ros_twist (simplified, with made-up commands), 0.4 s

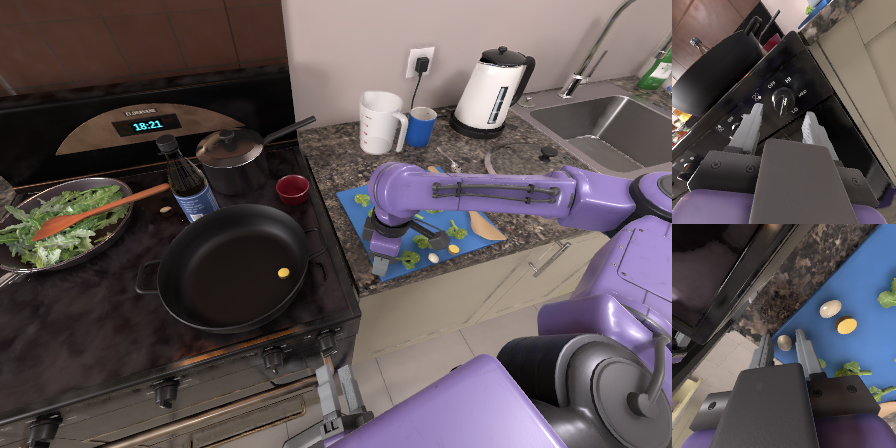R 370 -263 933, 0 0 -100, 72 -70 0, 33. L 238 -90 848, 99 -17 0, -11 -63 -77, 56. Base. Head -26 50. Camera 119 -34 1445, 58 -28 -77, -44 -90 0

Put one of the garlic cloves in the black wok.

right_twist: {linear: {x: 0.000, y: 0.000, z: 0.000}, angular: {x: 0.00, y: 0.00, z: 0.00}}
right_gripper: {position: 0.028}
left_twist: {linear: {x: 0.000, y: 0.000, z: 0.000}, angular: {x: 0.00, y: 0.00, z: 0.00}}
left_gripper: {position: 0.056}
cmd_vel: {linear: {x: 0.000, y: 0.000}, angular: {z: 0.000}}
head: {pan: 0.00, tilt: 0.00}
